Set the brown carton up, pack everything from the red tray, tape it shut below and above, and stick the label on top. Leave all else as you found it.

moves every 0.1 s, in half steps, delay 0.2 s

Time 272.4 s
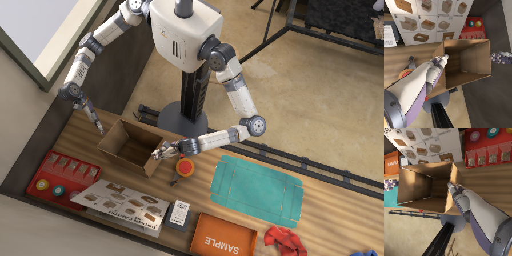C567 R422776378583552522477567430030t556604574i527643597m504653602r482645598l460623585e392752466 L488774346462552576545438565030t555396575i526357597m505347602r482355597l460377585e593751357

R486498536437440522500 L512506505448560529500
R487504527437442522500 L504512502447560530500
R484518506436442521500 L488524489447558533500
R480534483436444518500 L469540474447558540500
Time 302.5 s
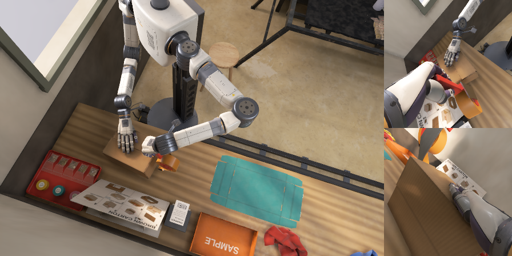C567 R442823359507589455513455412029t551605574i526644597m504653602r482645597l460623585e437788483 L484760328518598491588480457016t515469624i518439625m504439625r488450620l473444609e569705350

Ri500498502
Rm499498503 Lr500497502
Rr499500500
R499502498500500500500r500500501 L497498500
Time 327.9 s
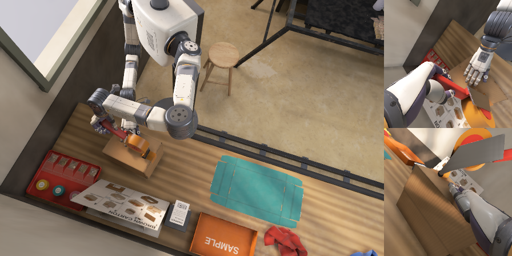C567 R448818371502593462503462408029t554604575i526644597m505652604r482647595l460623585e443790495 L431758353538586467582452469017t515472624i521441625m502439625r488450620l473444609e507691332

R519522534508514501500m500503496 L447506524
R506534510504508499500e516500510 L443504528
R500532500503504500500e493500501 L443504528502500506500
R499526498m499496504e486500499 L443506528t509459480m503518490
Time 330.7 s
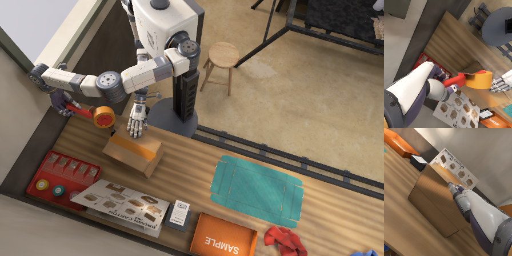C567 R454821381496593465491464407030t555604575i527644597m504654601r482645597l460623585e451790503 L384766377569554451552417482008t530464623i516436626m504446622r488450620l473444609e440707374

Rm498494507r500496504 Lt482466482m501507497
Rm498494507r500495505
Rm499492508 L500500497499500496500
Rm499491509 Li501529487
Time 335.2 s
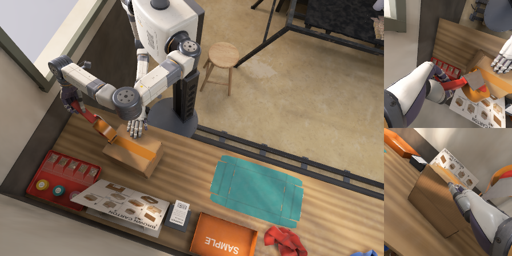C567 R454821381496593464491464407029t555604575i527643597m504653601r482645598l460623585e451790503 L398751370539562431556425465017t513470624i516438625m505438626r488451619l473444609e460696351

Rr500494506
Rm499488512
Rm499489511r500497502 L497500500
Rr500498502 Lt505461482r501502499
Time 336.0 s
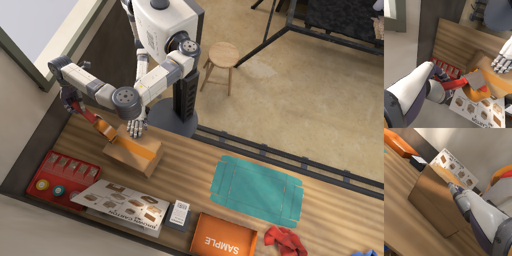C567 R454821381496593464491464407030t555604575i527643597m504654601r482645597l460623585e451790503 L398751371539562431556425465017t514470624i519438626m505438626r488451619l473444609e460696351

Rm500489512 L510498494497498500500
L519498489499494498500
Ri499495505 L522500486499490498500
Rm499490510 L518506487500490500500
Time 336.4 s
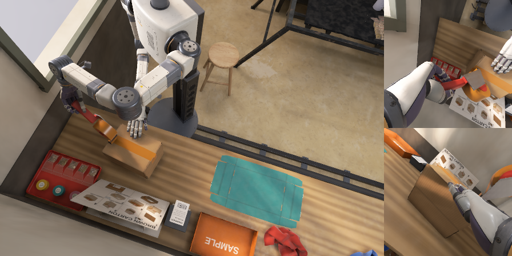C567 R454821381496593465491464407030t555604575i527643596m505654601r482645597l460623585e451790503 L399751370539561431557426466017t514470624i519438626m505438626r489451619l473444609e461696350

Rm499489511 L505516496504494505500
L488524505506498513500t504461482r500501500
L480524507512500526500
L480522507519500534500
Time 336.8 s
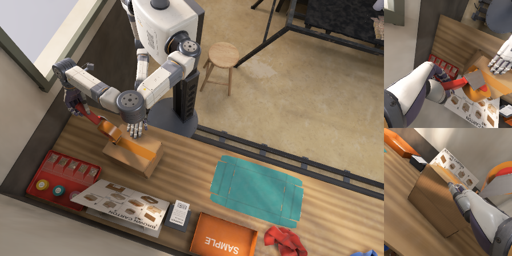C567 R454821381496593464491464407030t555604575i527643596m504654601r482645597l460623585e451790503 L402753369541564435562428468017t513470624i519438626m505438626r488450619l473444609e464698347

L486518502517500532500t508463482i501526488m499516492r500501499
Ri500495506 L490514501514500525500
L494508500509500516500t513463483i501524489m499517491r501506497
Rm500489511
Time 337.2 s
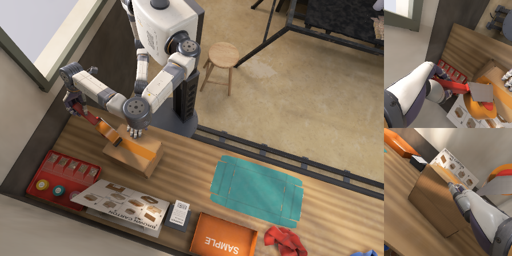C567 R454821381496593465491464407030t555604575i526643596m504654601r482645597l460623585e451790503 L398757371525578442576447462015t508468623i519440625m505436627r488446621l473444609e471703342

Ri500496505 L496506498
Rm500488511 Lt515462483m501516492r501505497
hold
Rm500487511 L497504505502498506500
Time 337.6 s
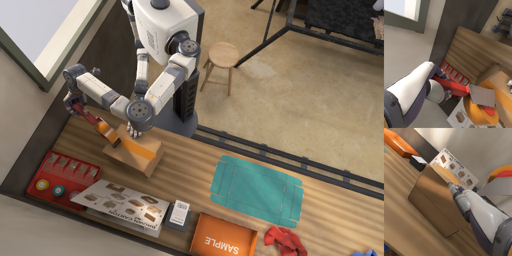C567 R454821381496593464491464407030t555604575i527643597m504654601r482645597l460623585e451790503 L397758371523579443577450461016t508469623i517440625m503437627r487446621l473444609e472703342

L495506515501494507500t516462482r501504498
Rm500487512r501497504 L491506529499490508500
Ri500496504m500486512 L486506536498488510500e478500514
Re496500493 L474504531499492508500t517462482i503525489e476498515
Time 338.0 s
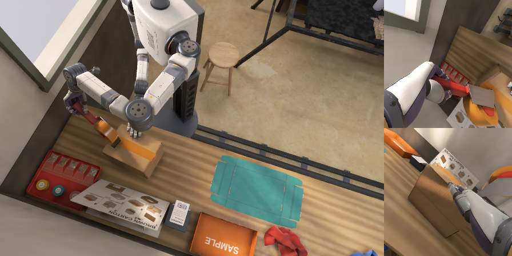C567 R454821381496593464491464407029t555604575i527643597m504653601r482645597l460623585e451790503 L397758374523579443579451464016t508469623i517440625m503437627r488446620l473444609e469703344

L464504520501496504500e476498518
Rm499488512r500496504e495506491 L457504508500498497500e470500523
Rm499487513 L455504499498500491500t513463482i500525488r500502499e467500529
Rm499488512r500496503e496492493 L461504497497502481500e459496535
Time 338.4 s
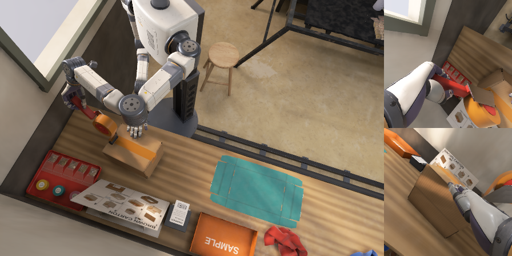C567 R454821381496593464491464407029t555604575i527643597m505653601r483645598l460623585e451791503 L392758380525578442582451470016t514469623i520438626m503437626r488447619l473444609e461702349

Ri500497503m499487513r500498502 L472502495495506473500e457496542
L478498496494508466500t504464483i496525489r500499501e454494550
Ri500498503r500498502e496502493 L486502496494508463500e457500551
Ri500497504m500488512 L493504492496506471500t493463483i497528488m501505498e472498538
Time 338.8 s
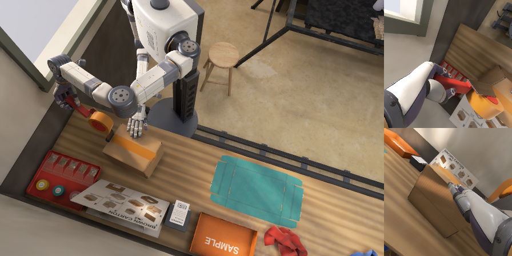C567 R454821381496593464491464407029t555604575i527643597m504653602r483644598l460623585e451790503 L385758379537570439571436470014t525470624i525438626m503443624r488449618l473444609e451702359

L504512489498504483500t487469485i504533485
Ri500498503 L507516486501502492500t484471486i504534484
Rm499487513r500497503 L509518489t483470485i500532486
Ri500498502 L506510492
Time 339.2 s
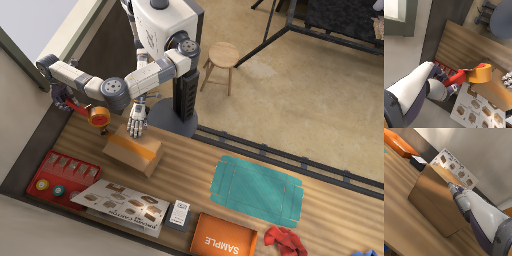C567 R454821381496593464491464407030t555604575i527644597m505654601r483645597l460623585e451790503 L384760378546561436558424469009t531464623i520435627m504446623r488448619l473444609e447703364

Rr500497504 Lt486466483
Rr500497503
Ri499497503r500496504 L498500501t488464482i497528487m501507497
Rr500497503
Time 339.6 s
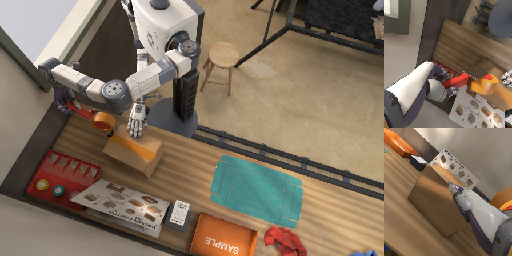C567 R454821381496593464491464407030t555604575i527644596m504654601r482645597l460623585e451790503 L386762376546562436558425468014t524469624i522437626m504443624r488448619l473444609e448703363

Ri499496504r500496504
Rr500497504 L499498496500504497500t491462481i496525488m500509496
L496496493497508497500
Rm499487512 L495496488495514497500i496524490
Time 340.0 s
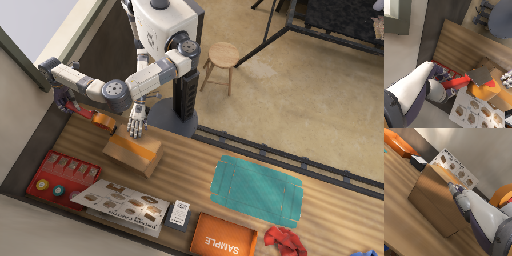C567 R454821381496593464491464407030t555604575i527643597m504654602r482644597l460623585e451790503 L385762377545562436558425468016t519470624i524439626m504441624r488448619l473444609e448704362

L493500485492520494500
L491508487491520489500
L489518494488512484500i504529486m502511496r500502499
L490520498489504481500
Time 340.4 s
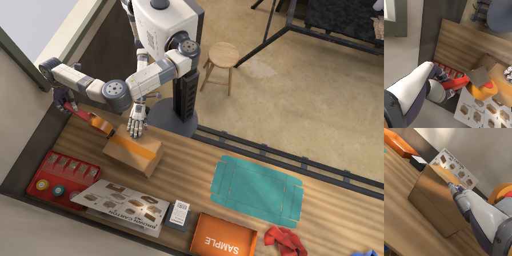C567 R454821381496593464491464407029t555604575i526643597m504653602r482645598l460623585e451790503 L384761374539559429552422465016t516470624i515438625m503440624r488447620l473444609e447703363

L490516501491500484500
Ri500497504 L496510498i500527488
L503506497496500493500
L505502496498500494500
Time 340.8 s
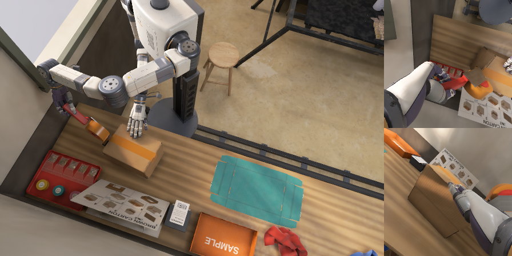C567 R454821381496593464491464407029t555604575i527643597m504653602r482645598l460623585e451790503 L382765374541550424543416468017t517470624i520438625m505440625r488448619l473444609e443705369

Ri500497503m499487513
hold
L503500495
Rr500498503 L506500495
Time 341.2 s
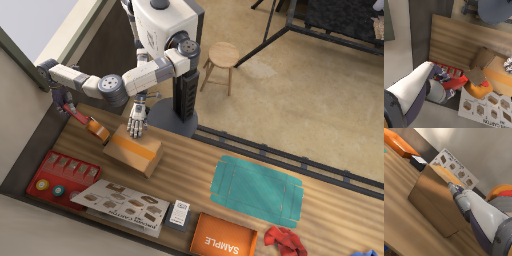C567 R454821381496593464491464407030t555604575i527643597m504654602r482645598l460623585e451790503 L382765374541550424543416467017t517470624i520438625m505440625r488449619l473444609e443706369

L508502493
Rr500498502 L508502493
L508502493
Rr500497503
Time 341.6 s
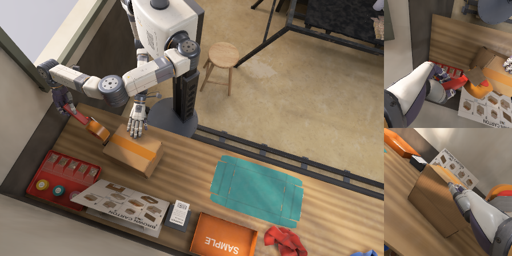C567 R454821381496593464491464407030t555604575i527643597m504654602r482645598l460623585e451790503 L382765374541550424543416467017t517470624i520438625m505440625r488449619l473444609e444706369

Ri499497503m499487512r500498501 Lt494461481i499527488m500511496
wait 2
Rr500499500 L502490496503498503500
Rr500499500 L502480499506498510500
Rr499499499 L507476508506500513500
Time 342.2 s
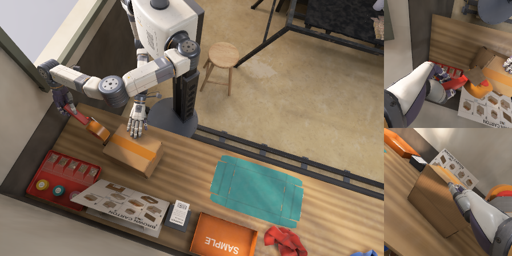C567 R454821381496593464491464407029t555604575i527643597m505653602r483644599l460623585e451790503 L383765374541551424544416467017t517470624i521438626m505440625r488449619l473444609e445705367

Rr499500498 L510480521505500512500
Ri500498503r500501497 L514486525i498525489r500500501
Rr500501496 L517494523
Ri500498503r500502495 L515508514495500488500
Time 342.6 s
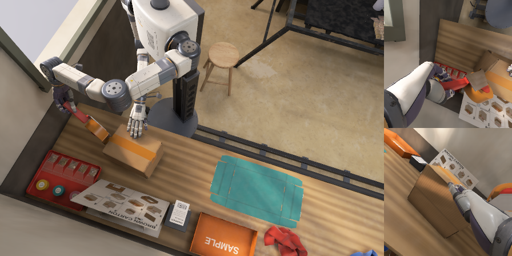C567 R454821381496593464491464407029t555604575i526643597m504653602r482644599l460623585e451790503 L384761377535560428553424463017t513470624i522439625m505438625r488449619l473444609e448703362

Rr500502495 L508518503491500481500t499462482r500501500
Rr500501498 L503524497489500478500t500462482r500502499
Rr500500501 L500520494490500479500
Rr500500502 L502512496493500485500i499527488
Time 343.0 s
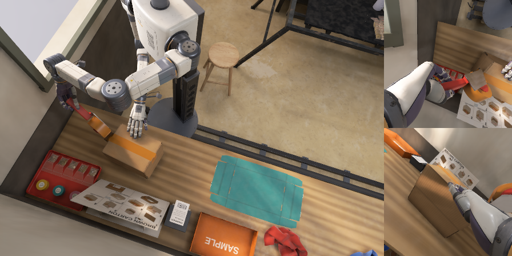C567 R454822381496593464491464407030t555604575i527644596m504654601r482647593l460623585e451790503 L386763380539555426547419465017t514470624i521438625m505439625r488449620l473444609e446705366

Rr500499503
Rr500498503 L506502495
Rm499486514
Ri500497503
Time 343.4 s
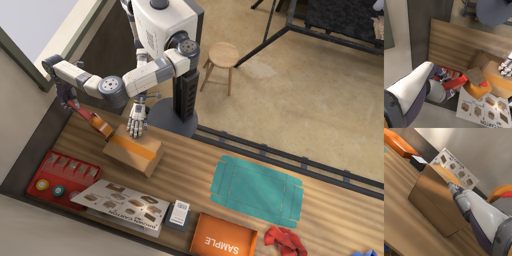C567 R454822381496593465491464407030t555604575i527644596m505654601r482647595l460623585e450790503 L386765380541550424543416467017t516470624i521437626m505439625r488450619l473444609e444706368

L505496493
Rm499485514r500499502 L505490493496498493500
L503484495
Ri500497503r501498502 L503482497
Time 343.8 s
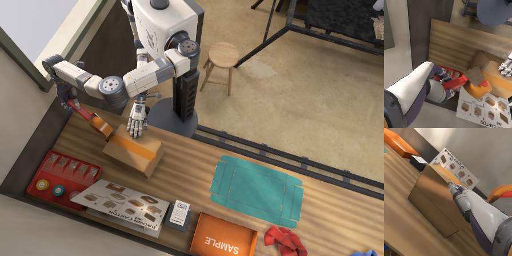C567 R454822381496593464491464407030t555604575i527644596m505654601r482646596l460623585e451790503 L386764379541550424543416468017t517470624i521437626m505439625r488450619l473444609e444705368

Rr500499501 Lt495461481r500500501
Ri500497503 L503500497
Rr500498502 L503516497
Rm498485514r500498502 L502528496t494461481m500511496r500497501
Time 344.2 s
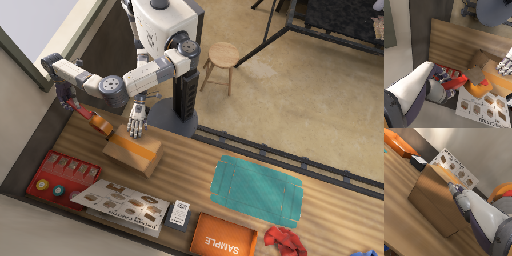C567 R454821381496593464491464407030t555604575i527644596m505654601r482646597l460623585e451790503 L386762379542550424543416468017t517470624i521437626m505439625r488450620l473444609e444704368

L503534495
Ri499497504r501498502 L503532495
Rm498484514 L502522496499500496500r500501499
L499510498501500502500
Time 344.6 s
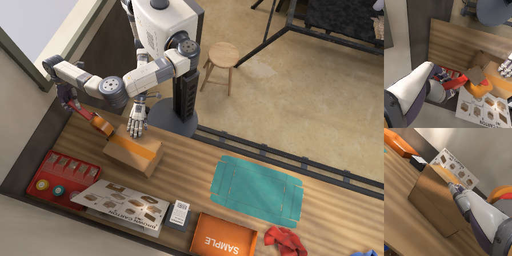C567 R454821381496593464491464407030t555604575i527644596m504654601r482645597l460623585e451790503 L386767380542550424543416468017t517470624i521437626m505439625r488448621l473444609e444708368

L493490498506500513500r500503499
Rm499484514 L490470498512502524500
Ri500497503m499484515 L501440492514502528500
L515420484514500528500t500462482i498525489m500514494r500499500
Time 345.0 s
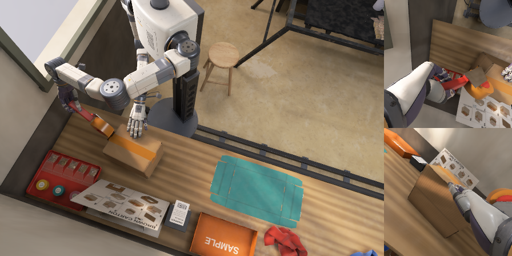C567 R454821381496593464491464407029t555604575i526643597m504653602r483645597l460623585e450790503 L385768380537557427550421464017t513470624i522438626m505438626r488449620l473444609e447707364

Ri500497503m499484515 L529408475515498529500t502463482r500498501
Rm499484515r500498502 L539410472515500529500e585460427
L552414466516500531500t504463482i500526488r500501500
L564420458517500532500
